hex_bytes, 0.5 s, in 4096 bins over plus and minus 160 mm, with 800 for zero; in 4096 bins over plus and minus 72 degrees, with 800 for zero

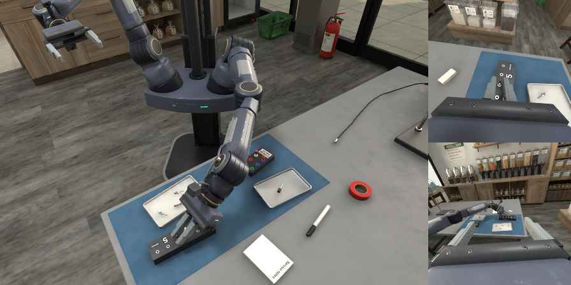R -412 324 773, 66 22 -72, -74 3 -67, 110. L -121 650 350, -63 62 -47, -59 0 80, 15. Camera 701, -3 68 73, 100 4 0

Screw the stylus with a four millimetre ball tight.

80080180080080080000080B8118019B58046B1DDA
